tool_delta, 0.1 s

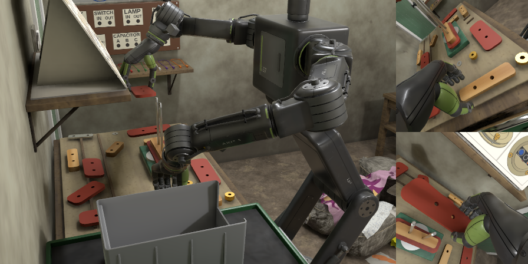R -175 384 1238, 1 100 -4, -95 0 -31, 49, tips 16 16 125, 22 81 125, 4 81 126, -13 76 122, -28 85 110. L -58 577 933, 0 100 1, 31 0 -95, 54, tips 15 -12 124, 21 -81 125, 4 -82 125, -12 -81 121, -27 -84 109. Base. Camera 630, 0 40 92, 100 1 0

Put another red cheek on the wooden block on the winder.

R505498505501501495485t504547481i499469493m500481495r500499500l500500500 L500500500t500501500i500500500m500500500r500500500 B500500500
